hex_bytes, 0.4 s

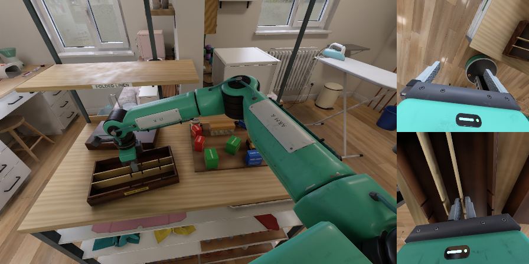R -244 509 410, 0 100 0, -31 0 95, 13. L -579 279 168, 0 100 0, 92 0 38, 110. Base. Head -23 39. Camera 546, 0 63 77, 100 0 0

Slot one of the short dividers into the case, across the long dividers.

7278045D77DB81281EE218007FC802800800800000800800800800800
